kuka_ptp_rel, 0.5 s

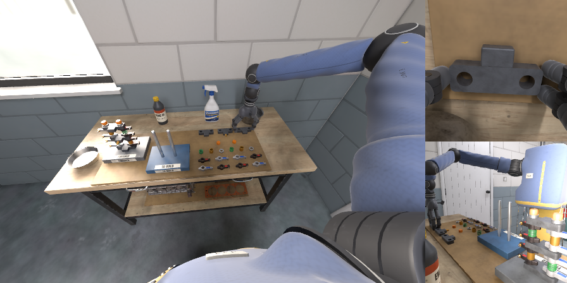R joints 109 49 -126 96 -67 10 55, 786 -422 36, 0 1 -100, 17 99 1, 97, tips 0 -60 177, 15 59 178, -15 59 178. Torso joints 699. Base. Head -15 45. Camera 135 -28 656, 67 -18 -72, -26 -97 0

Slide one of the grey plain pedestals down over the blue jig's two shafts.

PTP_REL {A1 0.93, A2 0.16, A3 0.43, A4 0.34, A5 -1.07, A6 0.51, A7 0.07}
GRIP(79.6)
SET_thumb({thumb_x 0.0, thumb_y 6.4, thumb_z 0.0})
SET_index({index_x 0.0, index_y -5.8, index_z -0.1})
SET_middle({middle_x 0.0, middle_y -5.8, middle_z -0.1})
